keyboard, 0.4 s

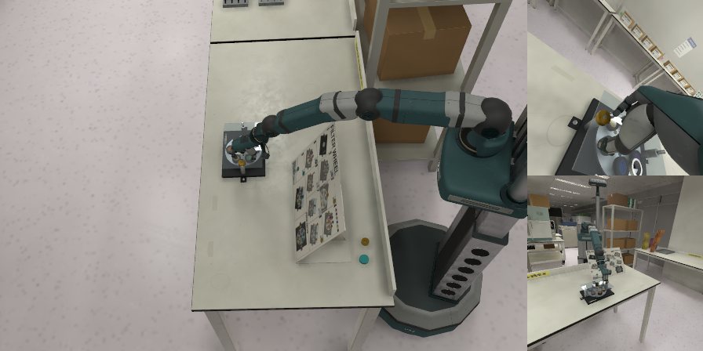R -164 1581 1043, -1 100 1, -98 -1 20, 32, tips 15 14 124, 15 79 125, 6 44 74. Base. Camera 2565, -5 85 52, 100 6 0

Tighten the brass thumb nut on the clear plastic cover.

> a6 s15 i12 q17 x9 thumb 0 6 0 index 1 -7 0 middle 0 -1 0
